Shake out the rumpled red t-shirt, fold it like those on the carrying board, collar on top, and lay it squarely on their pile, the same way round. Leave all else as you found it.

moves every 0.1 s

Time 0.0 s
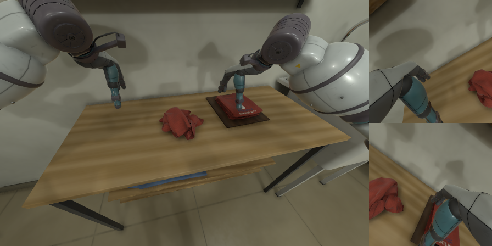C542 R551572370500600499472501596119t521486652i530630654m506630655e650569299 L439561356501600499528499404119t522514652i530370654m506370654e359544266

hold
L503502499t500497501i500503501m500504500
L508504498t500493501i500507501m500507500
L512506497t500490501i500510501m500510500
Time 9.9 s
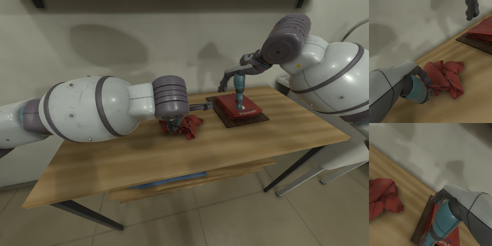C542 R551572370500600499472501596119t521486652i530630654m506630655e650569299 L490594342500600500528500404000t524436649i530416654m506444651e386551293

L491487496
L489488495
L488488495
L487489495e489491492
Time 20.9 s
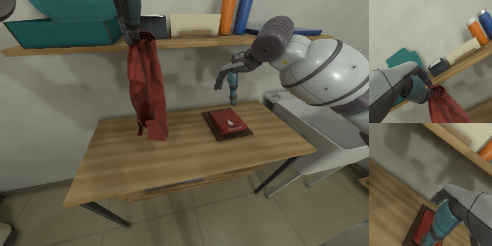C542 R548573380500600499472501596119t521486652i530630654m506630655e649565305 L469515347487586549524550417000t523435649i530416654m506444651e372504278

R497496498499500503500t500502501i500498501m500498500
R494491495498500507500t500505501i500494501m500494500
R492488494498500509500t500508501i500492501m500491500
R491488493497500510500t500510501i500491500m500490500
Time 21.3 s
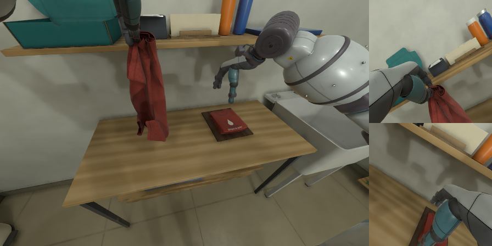C542 R546570378492600497472501596111t522492653i530623655m506624654e650564305 L469515347487586549524550417000t523435649i530416654m506444651e372504278

R491487493496500511500t500511500i500491500m500489500
R490486493497500512500t500511500i500490500m500489500
R489485492497500513500t500510500i500490500m500489500
R488484491496500514500t500510500i500489500m500489500
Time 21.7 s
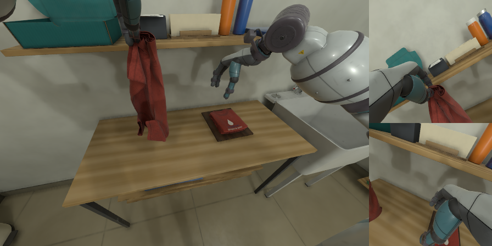C542 R540563374472596491472501596081t522507653i530609655m506609654e651564303 L469515347487586548524550417000t523435649i530416654m506444651e372504278

R487483490495500515500t500511500i500489500m500489500
R486483490495500515500t500499500i500501500m500499500
R486482490496500516500t500506500i500496500m500498500
R486482490496500516500t500499500i500499500m500498500
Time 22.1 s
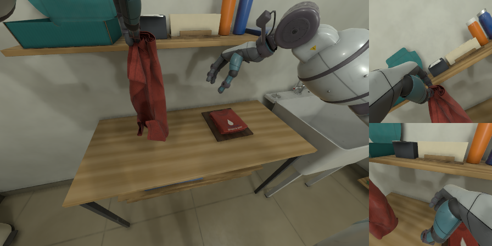C542 R533554369451586485472500596069t522514654i530602655m506603655e653565300 L469515347487586548524550417000t523435649i530416654m506444651e372504278

R486482489495500516500t500503500i500496500m500495500
R485482489495500517500m500499500
R484482489496500517500t500513499i500492499m500497499
R484482489496500517500t500501500i500499500m500499500
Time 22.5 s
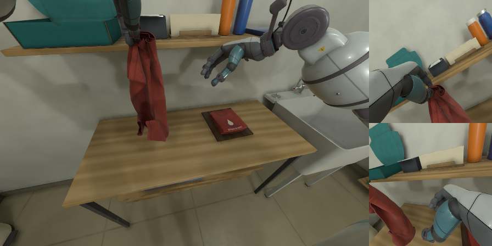C542 R525545364432570480472500596057t522520653i530597654m506599654e654568298 L469515347487586548524550417000t523435649i530416654m506444651e372504278

R485482489495499517500t500501500i500499500
R485483489495499517500i500502500
R484484489495500517500
R484484489495500516500
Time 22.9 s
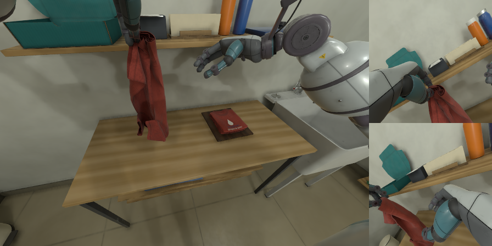C542 R517537359417550475472500596060t522518653i530598654m506599655e653573296 L469515347487586548524550417000t523435649i530416654m506444651e372504278

R485483489496500516500
R485484489496500516500
R485485490496500515500
R486486491496500514500
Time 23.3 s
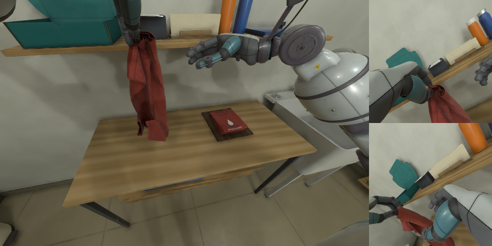C542 R511529355408528473472500596060t522518653i530598654m506599655e651580296 L469515347487586548524550417000t523435649i530416654m506444651e372504278

R486487491496500513500
R487487491496500513500
R488488492497500512500
R489489492497500511500
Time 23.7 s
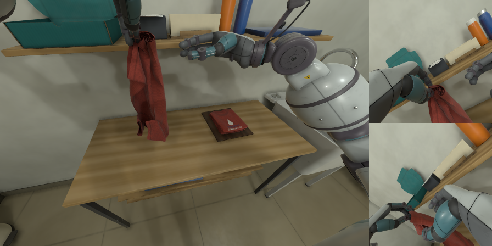C542 R505523351404510473472500596060t522518653i530598654m506599655e646587297 L469515347487586548524550417000t523435649i530416654m506444651e372504278

R490491494497500509500
R492492495498500508500
R495495496499500505500
hold
